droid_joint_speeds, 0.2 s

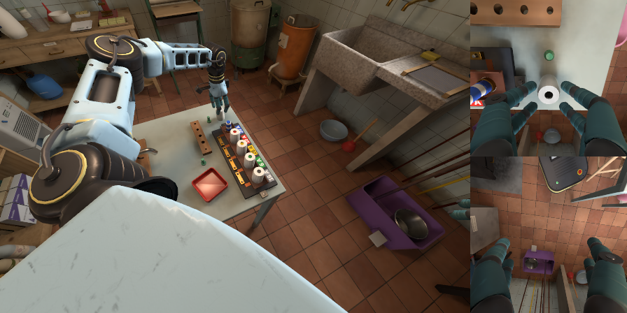R joints 113 77 -91 117 105 -106 -25, 388 -321 255, 0 0 -100, 38 93 0, 112, tips 19 -66 131, 19 66 131, -19 66 131, -19 -66 131. L joints 101 55 -121 67 -75 73 68, 544 431 66, 0 0 -100, 50 87 0, 35, tips 19 26 131, 19 -25 131, -19 -26 131, -19 25 131. Torso joints 711. Base. Head 35 57. Camera 111 40 548, 44 31 -84, 57 -82 0

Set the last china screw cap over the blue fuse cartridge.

[0.00, 0.00, 0.00, 0.00, 0.00, 0.00, 0.00, 0.00, 0.000, 0.000, 0.000, 0.000, 0.000, 0.000, 0.000, 0.000, 0.000, 0.000, 0.000, 0.000, -0.08, -0.04, 0.01, -0.06, 0.01, -0.06, -0.01, 0.68, 0.000, 0.000, 0.000, 0.000, 0.000, 0.000, 0.000, 0.000, 0.000, 0.000, 0.000, 0.000, 0.000, 0.000, 0.000, 0.00, 0.00, 0.00]
